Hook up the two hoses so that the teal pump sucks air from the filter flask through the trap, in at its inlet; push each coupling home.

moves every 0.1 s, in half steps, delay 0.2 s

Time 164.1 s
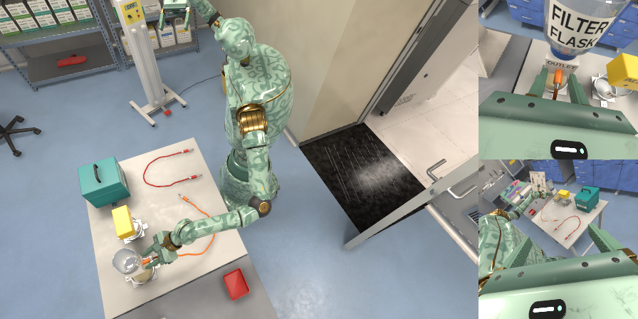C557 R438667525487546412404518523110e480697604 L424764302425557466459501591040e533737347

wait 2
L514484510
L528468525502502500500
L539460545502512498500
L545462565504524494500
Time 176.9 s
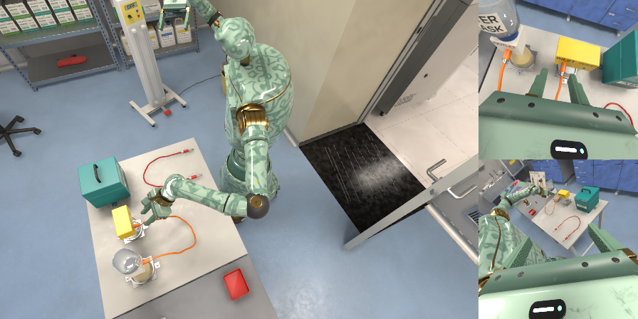C557 R438667524487546412404518523110e480697604 L423746338433568469459501591041e527691334

L549454465494500518500e558436519
L541466473496498512500e562488509
L522480486498498506500e540508503
L508492496
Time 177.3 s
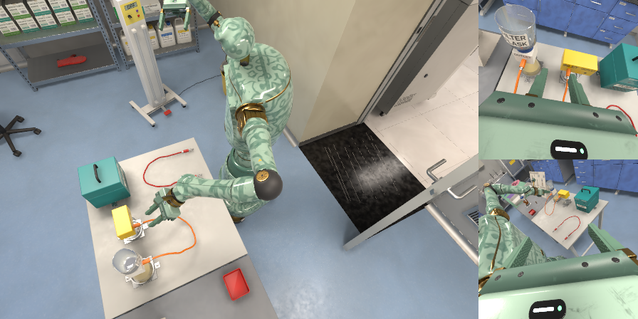C557 R438667525487546412404518523110e480697604 L431737332426558467459500591041e536673337

L500500500500500500500
hold
hold
R502492500 L502492498e508506498
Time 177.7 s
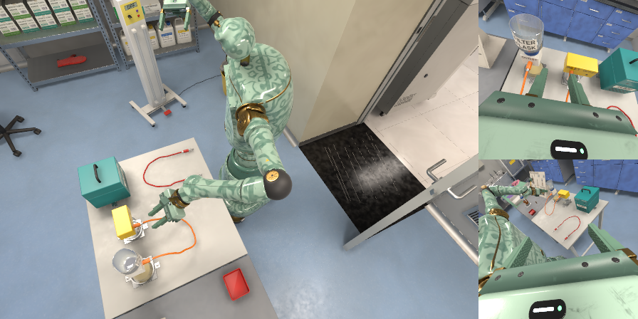C557 R438667525487546412404518523110e480697604 L432736332425557466459500591041e538673337

R504478500e504480500 L502478500e514506496
R504462500e506464500 L502460500e514496496
R504450500500500502500e498456496 L502448500e514484496
R502448502e494456494 L502448500e510478498
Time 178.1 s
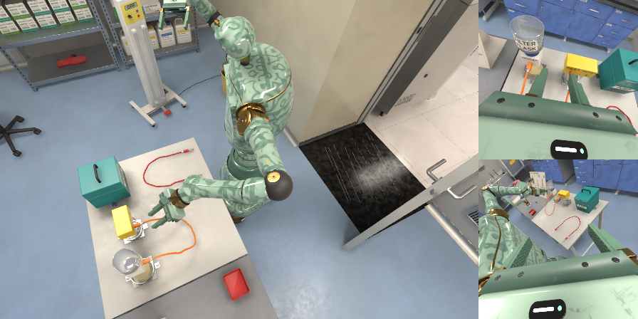C557 R438663525487546412404518523110e480693604 L432731332425557466459500591041e540674337

R500458500e498462496 L500460502e506478498
R498468500e502468498 L500470500e502480498
R498472500e504468498 L500472500e502480496
R498480500e514468502 L500480500e498480496
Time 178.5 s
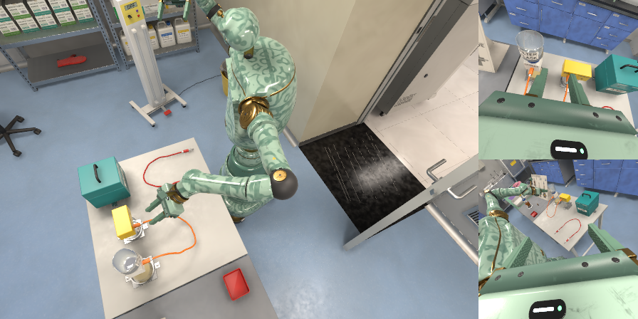C557 R438654525487546412404517523110e480685603 L432722332425557466459500591041e541669336

R498492500
R498500500500500498500
R500500500500500498500
R500498500 L498498500
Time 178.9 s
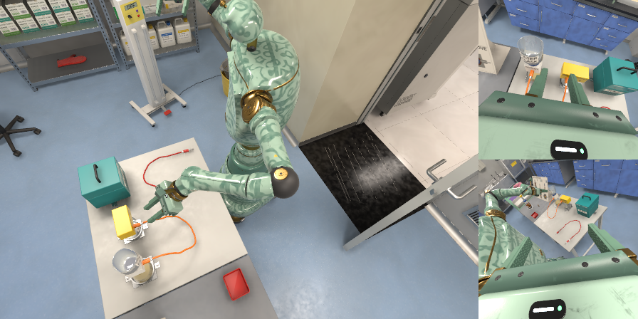C557 R438651525487546412404518523110e481681603 L433720332425557466459500591041e541667336

hold
B500501503
B499503512
B497507525
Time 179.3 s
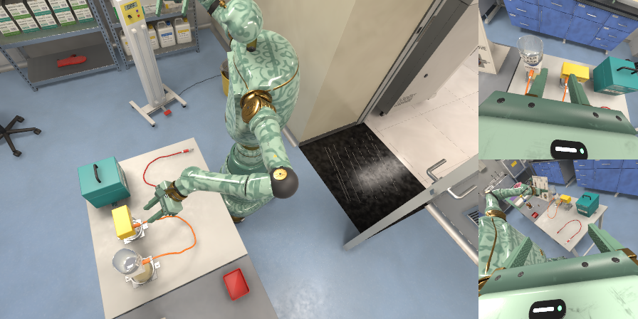C557 R438651525487546412404518523110e481681603 L432720332425557466459500591041e541667336

B495511538
B494515550
B493517561
B491519569
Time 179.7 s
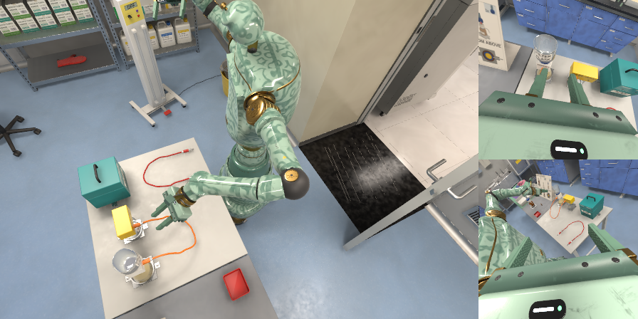C557 R435651510497546411402518513110e470681593 L450720318429557459450500586041e558667333

B490521574
B490522577
B491522578
B491522576
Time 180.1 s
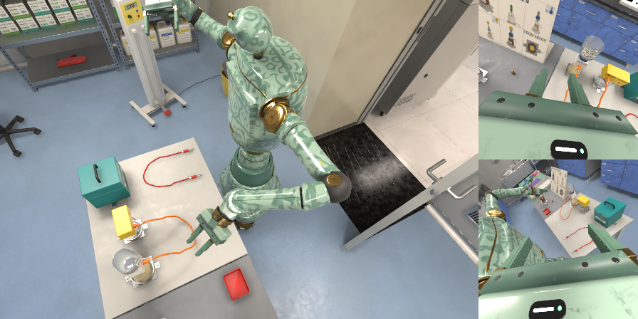C557 R435651481516546412402518492110e452681569 L490720296440557445433500574041e592667334

B491521571
B492519564
B493516556
B495513545
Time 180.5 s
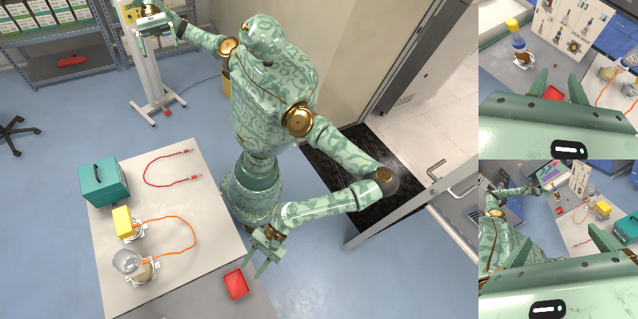C557 R441651452533546418406518472110e439681542 L533720282452557433419500558041e625667341

B496509532
B498505518
hold
hold
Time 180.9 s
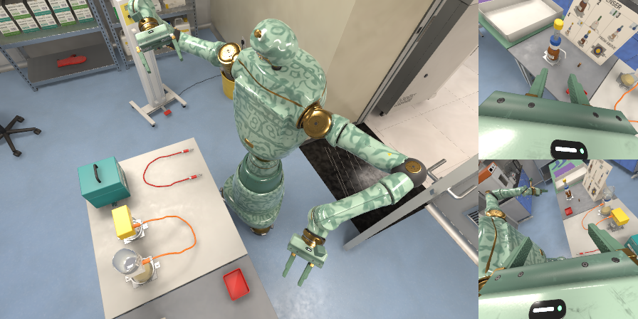C557 R446651439541546421409518463110e435681528 L554720279459557429414500550041e640667347

hold
hold
hold
B501500503
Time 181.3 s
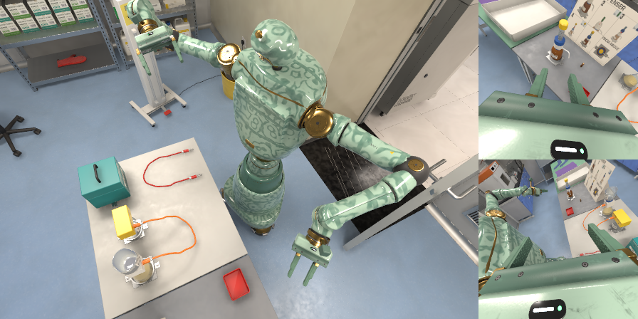C557 R446651439542546421409518462110e435681528 L555720279459557429413500550041e641667347

B502502512
B505505526
B508507541
B510509554
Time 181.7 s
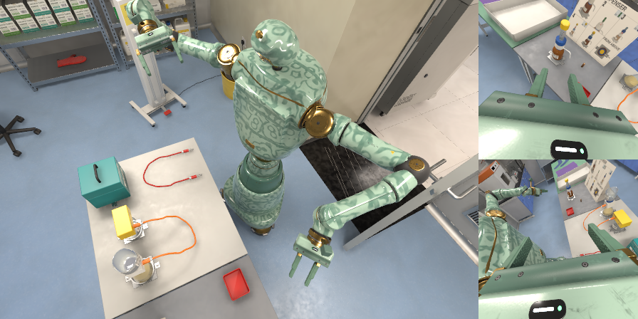C557 R446651436543545422410518460110e432681522 L559720279461557428412500548041e644667349

B512511564
B514513571
B514514575
B514514575
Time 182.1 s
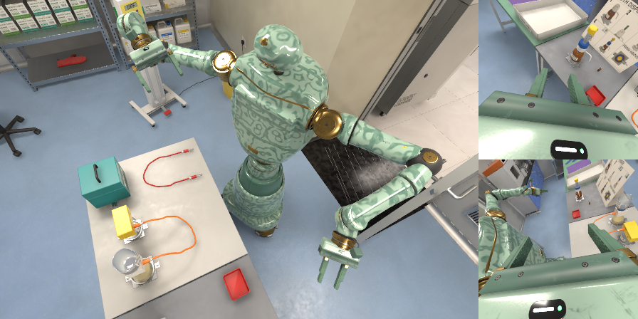C557 R451651408557546432419518444110e422681492 L592720276476557422405500530041e661667360

B514513571
B512511565
B510509556
B509508544
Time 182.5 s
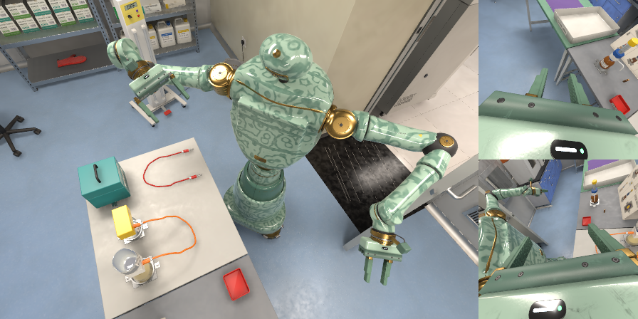C557 R462651383569546444431518430110e416681457 L624720279490557419401500512041e678667377

B506505529
B503503514
hold
hold
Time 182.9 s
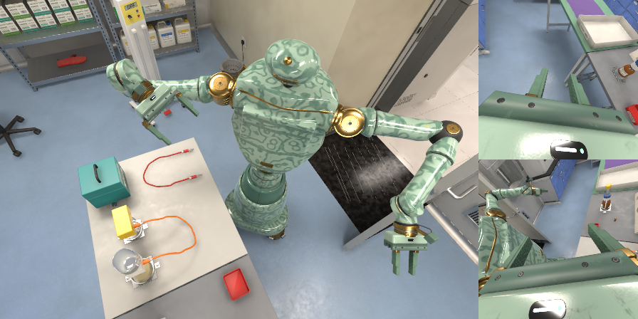C557 R471651368575546452440518422110e417681440 L644721284500557418400500500041e685667385

hold
hold
R494514516500496500496
R485530532500490502490
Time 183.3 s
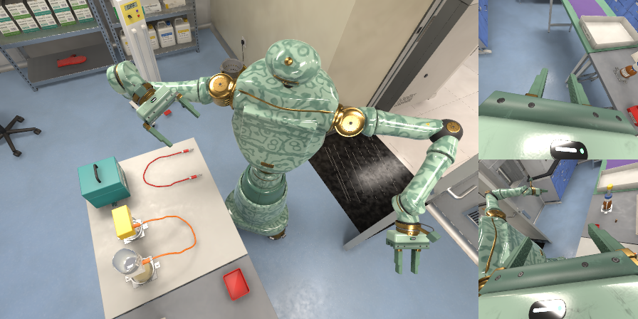C557 R470651368575546452440518422110e417681440 L644720284500557418400500500041e685667385

R481546540500478504500
R485556540498468504494
R487566536498464504500
R487570534500462506494
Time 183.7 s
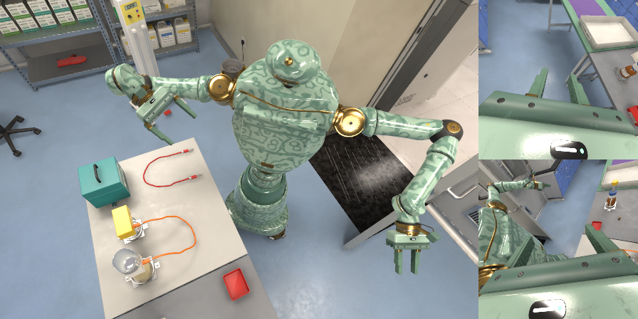C557 R468658375579547461448516416094e417679452 L644720284500557418400500500041e685667385

R485572534500462506500
R485576534498462506493
R485580534498460506500
R485584534498460508492
